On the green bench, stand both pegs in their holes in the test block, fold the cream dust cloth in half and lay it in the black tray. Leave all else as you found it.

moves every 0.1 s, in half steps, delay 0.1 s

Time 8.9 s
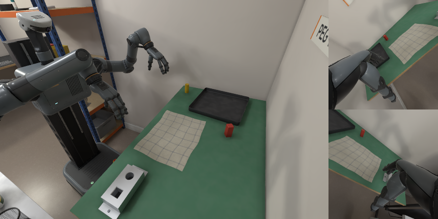C536 R440595395501600500582500443096t517487622i529606624m506607625r482607621e358561344 L484589490500600500417500556096t517513622i529394623m506393625r482393621e420603553

hold
R500498500 L500496500
R500490500e500490500 L500490500e500490500
R500480500e500480500 L500482500e500482500
R498472501e500472500 L498472501e498472501
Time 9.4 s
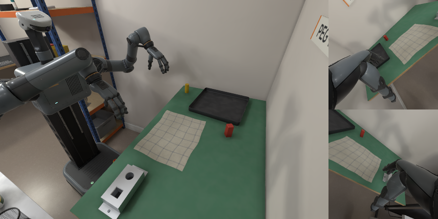C536 R440593395501600500582500443096t517487622i529606624m506607625r482607621e358559344 L484587490500600500417500556096t517513622i529394623m506393625r482393621e420601553

R498466501e500466500 L498464501e498464501
R500456500e500458500 L500456500e500458500
R500450500e501454502 L500450500e504454499
R500448500e501454502 L500448500e504452499
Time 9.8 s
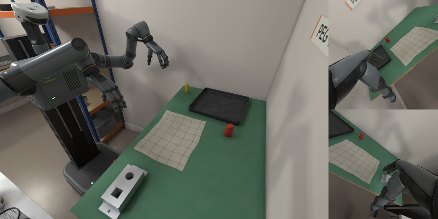C536 R440584395501600500582500443096t517487622i529606624m506607625r482607621e358550344 L484577490500600500417500556096t517513622i529394623m506393625r482393621e421592553

R500452500e500456500 L500452500e502454499
R500454500e500454500 L500454500e500456500
R500456500e500456500 L500456500e500456500
R500458500e500456500 L500458500e500458500
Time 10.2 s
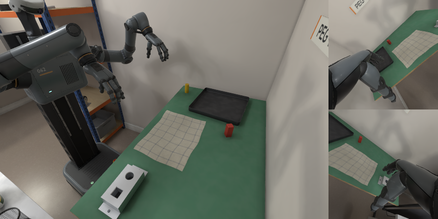C536 R440573395501600500582500443096t517487622i529606624m506607625r482607621e358540344 L484567490500600500417500556096t517513622i529394623m506393625r482393621e421582553

R498462501e500460500 L499462498e498460501
R498458501e500458500 L499460498e498458501
R500456500e500456500 L498456501e500456500
R500456500e500456500 L498454501e500456500
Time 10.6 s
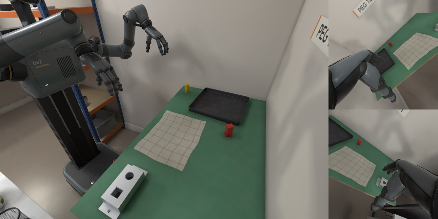C536 R440564395501600500582500443096t517487622i529606624m506607625r482607621e358531344 L484558490500600500417500556096t517513622i529394623m506393625r482393621e421573553

R500456500e500456500 L500454500e500456500
R500454500e500456500 L500456500e500456500
R500460500e500458500 L500460500e498460501
R500456500e500456500 L500456500e500456500
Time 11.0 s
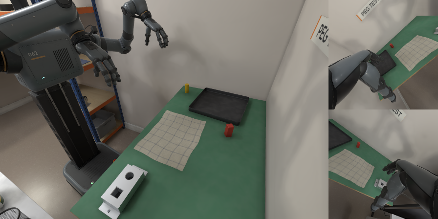C536 R440554395501600500582500443096t517487622i529606624m506607625r482607621e358521344 L484548490500600500417500556096t517513622i529394623m506393625r482393621e421563553

R500456500e500456500 L500456500e500456500
R498454501e500456500 L500456500e500456500
R498456501e500456500 L500456500e500456500
R499458498e500458500 L498456501e500458500
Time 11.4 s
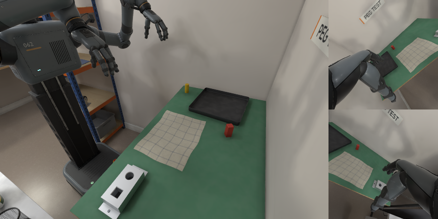C536 R440545395501600500582500443096t517487622i529606624m506607625r482607621e358512344 L484538490500600500417500556096t517513622i529394623m506393625r482393621e421553553

R499460498e500458500 L498458501e500460500
R500460500e500460500 L500460500e500460500
R500460500e500460500 L500462500e500460500
R500462500e500460500 L500462500e498462501
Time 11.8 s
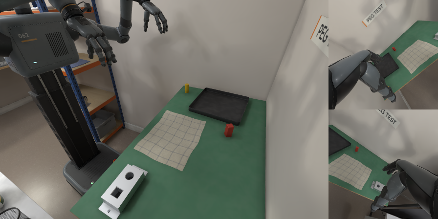C536 R440536395501600500582500443096t517487622i529606624m506607625r482607621e358503344 L484529490500600500417500556096t517513622i529394623m506393625r482393621e421544553

R500468500e499462498 L499468498e496464501
R500476500e499470498 L499476498e494472502
R500486500e500484500 L500486500e497484499
R500494500
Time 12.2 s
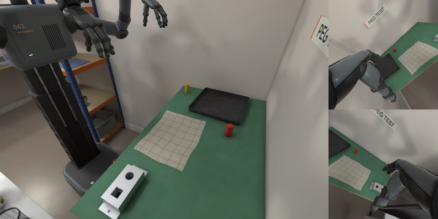C536 R440531395501600500582500443096t517487622i529606624m506607625r482607621e358496344 L484524490500600500417500556096t517513622i529394623m506393625r482393621e420538553

R500498500 L500498500
hold
hold
hold
B503500500
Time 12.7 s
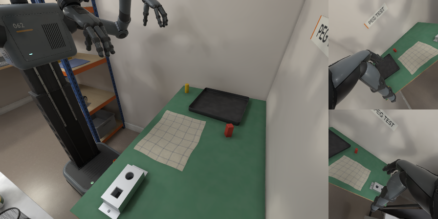C536 R440530395501600500582500443096t517487622i529606624m506607625r482607621e358496344 L484524490500600500417500556096t517513622i529394623m506393625r482393621e420538553

B512500501
B524500503
B535500505
B545500506
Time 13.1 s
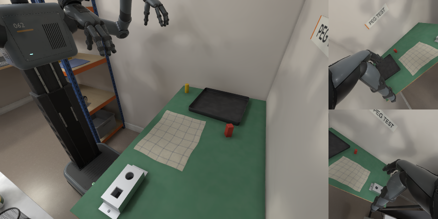C536 R445530392501600500583499444096t517487622i529606624m506607625r482607621e366496339 L488523488500600499417500556096t517513622i529394623m506393625r482393621e427538548

B552500506
B558500507
B561501508
B563501509
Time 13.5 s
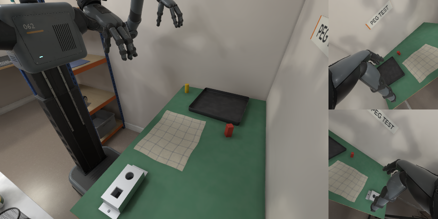C536 R467530381501600500584500445096t517487622i529606624m506607625r482607621e389496326 L508524476500600500416500555096t517513622i529394623m506393625r482393621e446538537

B560501507
B557500505
B551500505
B542500505
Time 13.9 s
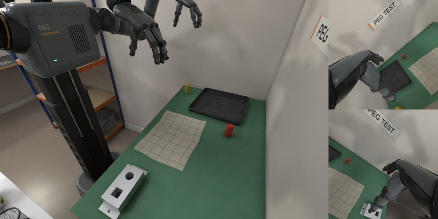C536 R490531369500600500585500447096t517487622i529606623m506607625r482607621e412496313 L530524466499600500415500553096t517513622i529394623m506393625r482393621e465538525

B532500505
B520500503
B509500502
B502500510
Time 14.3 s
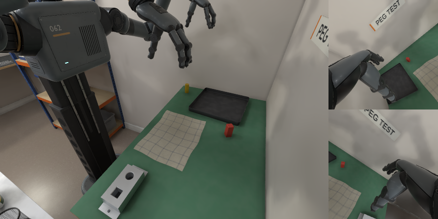C536 R502531364500600501586500448096t517487622i529606623m506607625r482607621e422496308 L541524461499600500414499552096t517513622i529394623m506393625r482393621e473538521

B499500525
R497498503 L495498504 B499500541
B500500544
B500500533
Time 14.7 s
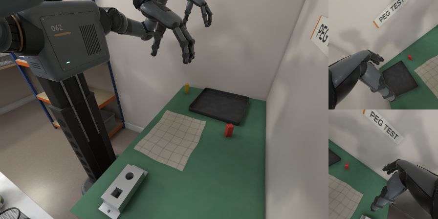C536 R504530371501600501589500454096t517487622i529606623m506607625r482607621e429496311 L536524471500600500411500546096t517513622i529394623m506393625r482393621e466538526

B500500514
R497500492 L500498494
hold
hold
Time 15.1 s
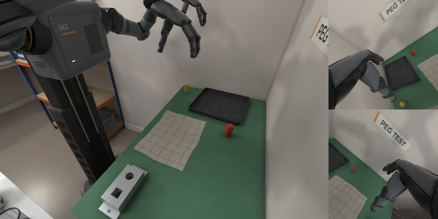C536 R508530379500600500591500460096t517487622i529606623m506607625r482607621e437496313 L534524481500600500408500540096t517513622i529394623m506393625r482393621e460538531

hold
hold
hold
hold
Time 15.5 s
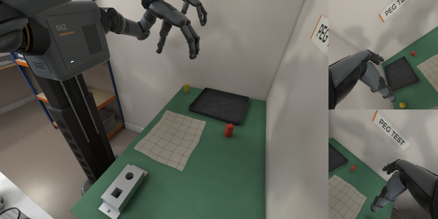C536 R508530379501600500591500459096t517487622i529606623m506607625r482607621e436496313 L534524480500600500409500541096t517513622i529394623m506393625r482393621e460538530

hold
hold
L501522508500490500500t500497501i500503501m500503500r500503500
L502548523500478500500t500492502i499508501m500509500r501509500
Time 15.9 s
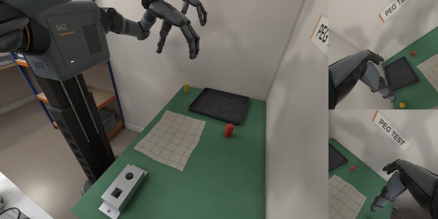C536 R508530378501600501591500459096t517487622i529606623m506607625r482607621e436496313 L534524480500600500408500540096t517513622i529394624m506393625r482393621e459540531

L501572532500466500500t500489501i499511501m500512500r501512500
L501586538500458500500t500489501i499512500m500512500r501512500
L501594538500454500500t500489500i499511500m500512500r501512500
L504598539500452500500t500489500i499511500m500512500r501512500
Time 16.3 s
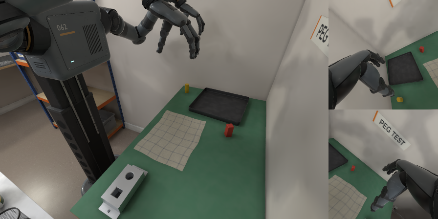C536 R508530379501600500591500459096t517487622i529606623m506607625r482607621e436496313 L535541487499600500401500513076t517500624i528408625m506407625r483407621e447548531

L504598539500452500500t500497500i500502500m500501500r500506500
L504600539500452500500t500485500i499508500m500504500r500504500
L505602541502452499500t500497500i500503500m500503500
L505600541502452499500t500498500e467520493
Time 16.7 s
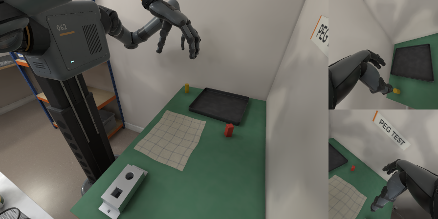C536 R508530378501600500591500459096t517487622i529606623m506607625r482607621e436496313 L536563496499600499403499477055t517488624i527418625m506414625r484416621e437555530

L504600539500452500500t500491498i500506499m500505499e475520490
L504600539500452500500t500501500i500499500m500501500
L504600539500454500500t500503500
L506602538500454500500
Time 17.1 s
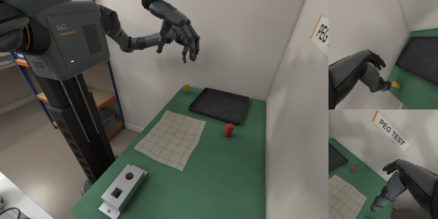C536 R508530378501600500591500459096t517487622i529606623m506607625r482607621e436496313 L536586505499600500417499444049t517485624i527420625m506419624r484417621e434560526

L506602538500454500500
L505602537500454500500e509530471
L502600529502464499500e507526474
L501592521502474499500e506524476
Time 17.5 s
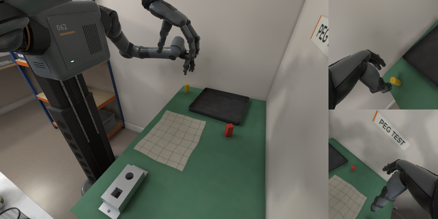C536 R508530378501600500591500459096t517487622i529606623m506607625r482607621e436496313 L537608514500600499441499419054t517489624i527418625m506418625r484417621e435567520

L502572510500486500500
L501548504
L500524500
hold
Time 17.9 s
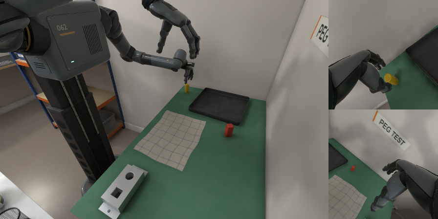C536 R508530378501600500591500459096t517487622i529606623m506607625r482607621e436496313 L538621516499600500448500414055t517489624i527417625m506418625r484417621e436569517

hold
L500500500
L498502501t500497500i500503500m500503500r500503500
L496516506500498500500t500495500i500505500m500505500r500505500
L495530510m500505500r500505500
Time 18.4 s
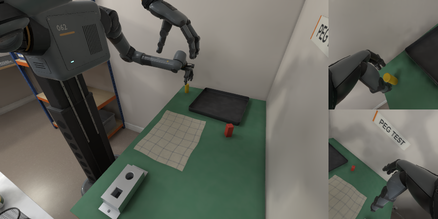C536 R508530378501600500591500459096t517487622i529606623m506607625r482607621e436496313 L537623516500600500448500414052t517488624i527419625m506419625r484419621e435570517

L495538510501500497500t500496500i500505500m500505500r500505500
L496542508t500496500i500505500m500505500r500505500
L498540505t500496500i499506500m500505500r500505500
L500530500t500496500i499506500m500505500r500505500
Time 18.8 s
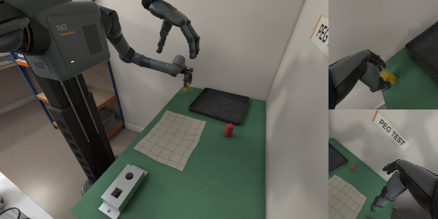C536 R508530378501600500591500459096t517487622i529606623m506607625r482607621e436496313 L536631519501600500449501414040t517482624i526425625m506426625r485425621e434571515

L499518498t500496500i499506500m500505500r500505500
Lt500495500i499506500m500505500r500505500
Lt500495500i499506500m500505500r500505500
Lt500495500i499506500m500505500r500505500
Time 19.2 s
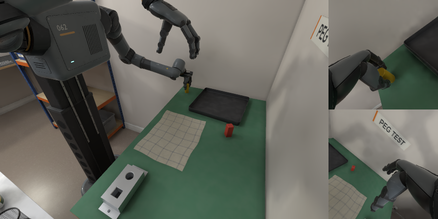C536 R508530378501600500591500459096t517487622i529606623m506607625r482607621e436496313 L536635518501600500448501414028t517478624i525433625m506432625r486432621e434572515

Lt500500499i500502500m500505500r500505500
Lm500505500r500505500
Lm500505500r500505500
Lt501491499i499506498m500501499r501506500
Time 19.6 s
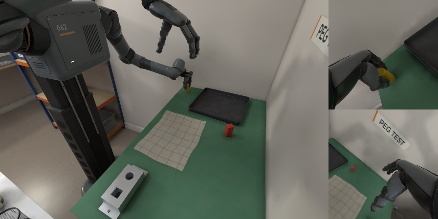C536 R508530378501600500591500459096t517487622i529606623m506607625r482607621e436496313 L536635519501600500448501414025t517478623i525435625m506438625r486438621e434572515

Lt502476495i499514496m500504498
Lt502470492i499516495m500506497
Lt503473492m500507497
Lt504473491i498519493m500510496r500502500
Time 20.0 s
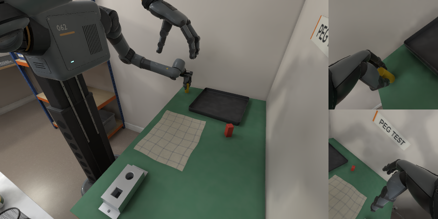C536 R508530378501600500591500459096t517487622i529606623m506607625r482607621e436496313 L536635519501600500448501414021t516474623i525436625m506437625r487443621e434572515

L500496500t505473491
L500476500t505472491i498520493e500490511
L499450496t505471490m500511496
L490430480500506500500m500511495
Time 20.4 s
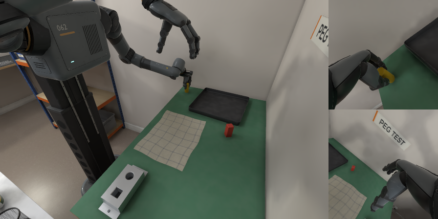C536 R508530378501600500591500459096t517487622i529606623m506607625r482607621e436496313 L536631519501600501449501414021t516474624i525436625m506437625r487445621e434570516

L480422458500512500500t505468488i498522492
L469442435500518500500t506465486i498524491m500512495
L461470412500522500500t506464485i498524490m500513494e477496506
L458490403501524502500e479500501
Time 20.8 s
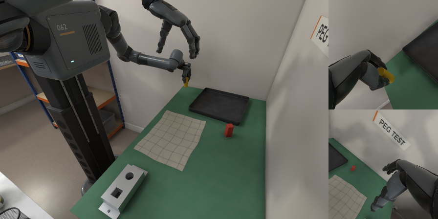C536 R508530378500600500591500459096t517487622i529606623m506607625r482607621e436496313 L531618507501600500440501420020t516474623i525436625m506437625r487445621e429569519

L458496403499524503500e482504496
L457498401498524501500e485504495
L456498399498526501500
L456498399498526501500
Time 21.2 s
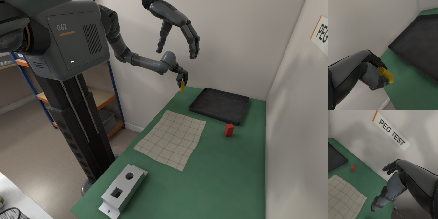C536 R508530378500600500591500459096t517487622i529606623m506607625r482607621e436496313 L522617485501600500426501433020t515474623i525436625m506437625r487445621e426570517

L457496401500526500500
L457498401500526500500e505510490
L457498401498524501500e510512488
L459498400498524501500e512516481
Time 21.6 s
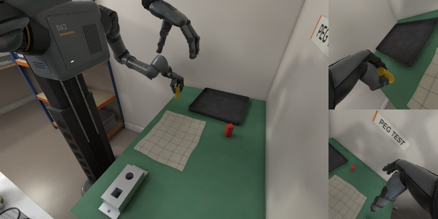C536 R508530378501600500591500459096t517487622i529606623m506607625r482607621e436496313 L512617464501600501414501449020t515474623i525436625m506437625r487445621e427572514

L457498401498526501500e514518475
L457498401498526501500e517520472
L457498401498526501500t508464485e519522465
L457498401498526501500e520522461
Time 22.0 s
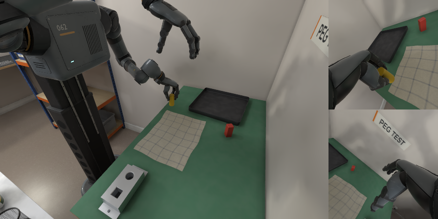C536 R508530378501600500591500459096t517487622i529606623m506607625r482607621e436496313 L503617442501600500406501466020t515474623i525436625m506437625r487445621e430577508

L457498401498526501500e520524456
L457498401498524501500e521522452
L457498401498524501500e521522447
L457498401499526503500e522520445
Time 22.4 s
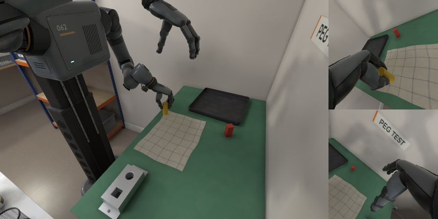C536 R508530378501600500591500459096t517487622i529606623m506607625r482607621e436496313 L493617420501600500401501484020t517474623i525436625m506438625r487445621e435582497

L455498402499526503500
L455498402498526501500
L457498401498526501500
L456496399498526501500e520510433
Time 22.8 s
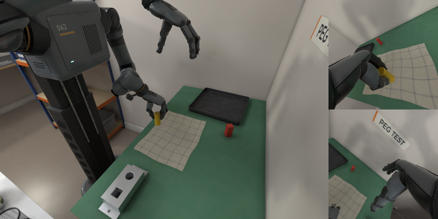C536 R508530378501600500591500459096t517487622i529606623m506607625r482607621e436496313 L484617398500600500400500504020t517474623i525436625m506438625r487445621e439586483

L454496400500526500500e520506433
L455498402500526500500e517504430
L455498402498526501500e513500431
L455496402498526501500e510496430
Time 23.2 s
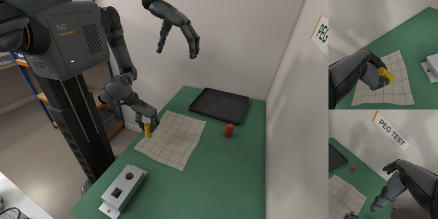C536 R508531378501600500591500459096t517487622i529606623m506607625r482607621e436496313 L474617376500600501403500523020t517474623i525436625m506438625r487445621e443587467

L455496402498526501500e508492429
L454498400498526501500e505490428
L453498402498526501500e520482428
L452500405498526501500e545470430
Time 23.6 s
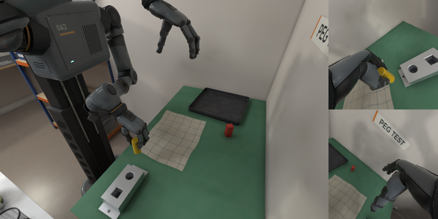C536 R508530378501600500591500459096t517487622i529606623m506607625r482607621e436496313 L464617355500600501409500542020t517474623i525436625m506438625r487445621e445584451

L458504415498522501500e557464434
L471518445498514501500e547470455
L487528475499508503500e534480481
L497520492e518490497
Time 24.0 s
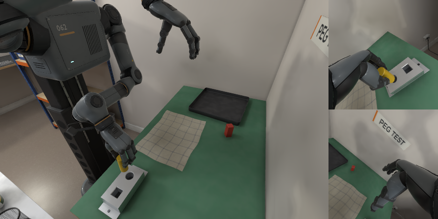C536 R508531378501600500591500459096t517487622i529606623m506607625r482607621e436496313 L458620339500600501415500553020t517474623i525436625m506438625r487445621e455577440

L500506500e507498502
hold
hold
L508500493498500501500e509494495
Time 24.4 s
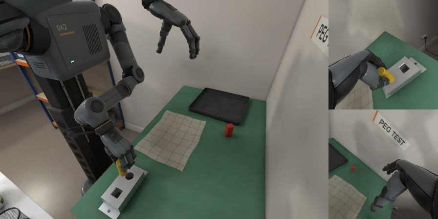C536 R508530378501600500591500459096t517487622i529606623m506607625r482607621e436496313 L458621339499600500416499554020t517474623i525436625m506438625r487445621e456577440

L514500486e515488490
L511500490e512492491
hold
L500498500
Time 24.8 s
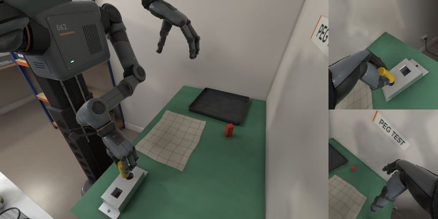C536 R508531378500600500591500459096t517487622i529606623m506607625r482607621e436496313 L460621337499600499416500554020t517474623i525436625m506438625r487445621e458576439

hold
L501498502
L509500512e519496512
L517502522e535490521
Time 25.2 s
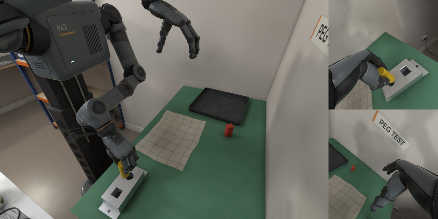C536 R508530378501600500591500459096t517487622i529606623m506607625r482607621e436496313 L460621337499600499416500554020t517474623i525436625m506438625r487445621e460575440

L513500519e527492516
hold
hold
hold
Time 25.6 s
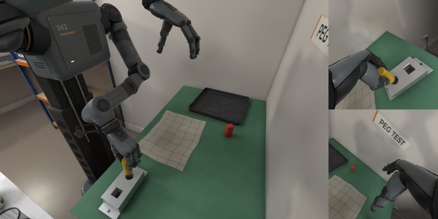C536 R508531379500600500591500459096t517487622i529606623m506607625r482607621e436496313 L463621341499600499415500553020t517474623i525436625m506438625r487445621e463574442

L499500498
hold
hold
L502504499
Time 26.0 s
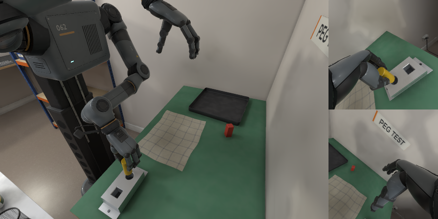C536 R508530378501600500591500459096t517487622i529606623m506607625r482607621e436496313 L462621340499600499415500553020t517474623i525436625m506438625r487445621e463574442

L499508498
L499508498
L500510500
L501510502
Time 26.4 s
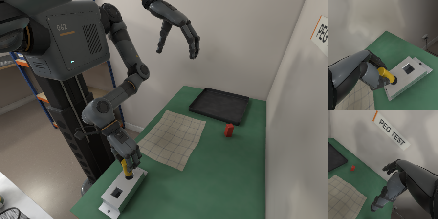C536 R508530378501600500591500459096t517487622i529606623m506607625r482607621e436496313 L462623340499600499416500554020t517474623i525436625m506438625r487445621e463574442

L501510502
L500510500
L500512500
L498512501
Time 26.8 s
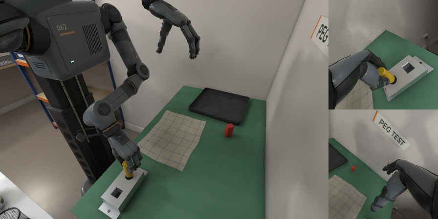C536 R508530378501600500591500459096t517487622i529606623m506607625r482607621e436496313 L463625340499600499416500554020t517474623i525436625m506438625r487445621e462575442

L500510500
L500510500
L500510500
L500510500
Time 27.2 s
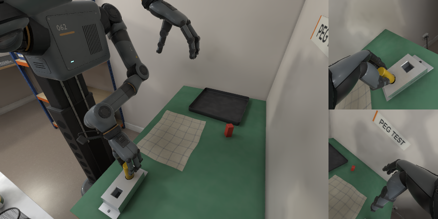C536 R508530378501600500591500459096t517487622i529606623m506607625r482607621e436496313 L463628340499600499415500553020t517474623i525436625m506438625r487445621e462575442

L500510500
L498510501
L498510501
L500510500
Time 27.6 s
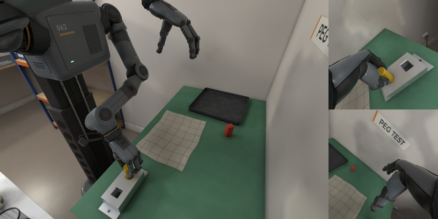C536 R508530378501600500591500459096t517487622i529606623m506607625r482607621e436496313 L462630340499600499416500553020t517474623i525436625m506438625r487445621e461575442

L500510500
L500510500
L500510500
L500510500
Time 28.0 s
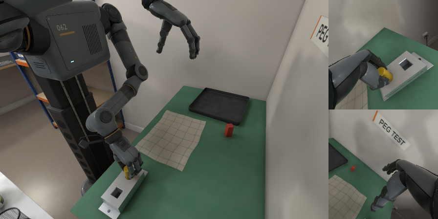C536 R508530378501600500591500459096t517487622i529606623m506607625r482607621e436496313 L463633340499600499416500554020t517474623i525436625m506438625r487445621e460576442

L500512500
L500512500
L499510498
L499510498
